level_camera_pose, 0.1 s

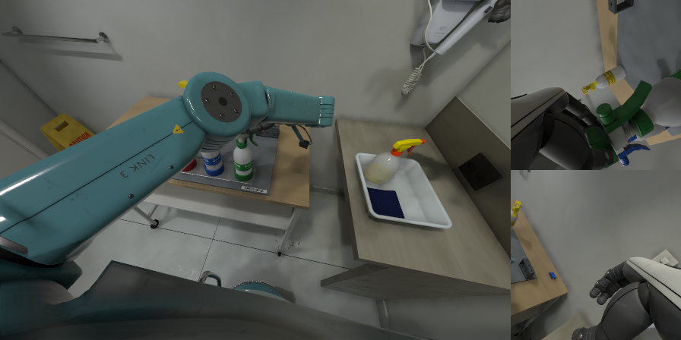R 385 59 319, -5 98 20, -24 -21 95, 47, tips 15 15 125, 21 77 125, 4 78 125. L -40 326 424, -91 35 -24, 24 -4 -97, 20, tips 14 -28 125, 20 -63 126, 4 -63 125. Base. Camera 1399, 0 78 62, 100 0 0
R596515330495598520476479595047t500500500i500500500m500500500 L490581356409535476524496403020t500500500i500500500m500500500 B500500500

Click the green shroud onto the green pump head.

R596515330495598520476480595047 L490584356409535478523500403005t504480494i500513496m500505498
